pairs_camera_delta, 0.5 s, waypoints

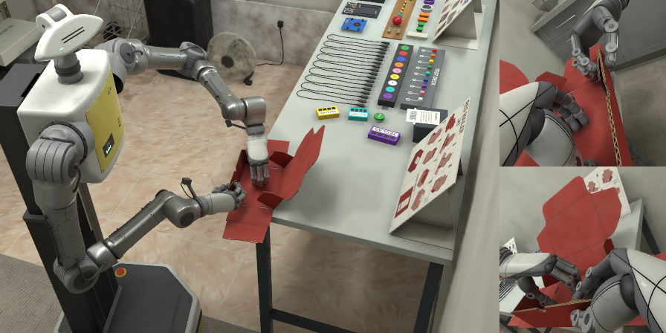R -57 66 1977, 21 -33 92, 98 11 -19, 10, tips 17 38 133, 25 61 134, 6 67 134, -11 63 132. L 20 33 2060, 5 74 67, -14 -66 74, 49, tips 13 -18 134, 25 -83 135, 7 -84 135, -11 -84 131. Base. Camera 2240, -4 -74 -67

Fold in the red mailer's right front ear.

R: position x=-7 y=+23 z=-25 rotation rx=-0.7 ry=-0.2 rz=+0.3 grip=+5 thumb thumb_x=+0 thumb_y=-3 thumb_z=-1 index index_x=+0 index_y=+5 index_z=+0 middle middle_x=+0 middle_y=+5 middle_z=+0 ring ring_x=+0 ring_y=+5 ring_z=+0 | L: position x=+0 y=+7 z=+7 rotation rx=-0.8 ry=+0.0 rz=+0.3 grip=-1 thumb thumb_x=+0 thumb_y=+0 thumb_z=+1 index index_x=+0 index_y=+0 index_z=+1 middle middle_x=+0 middle_y=+1 middle_z=+0 ring ring_x=+0 ring_y=-1 ring_z=+0 | base forward=+0 left=+0 turn_left=+0.0
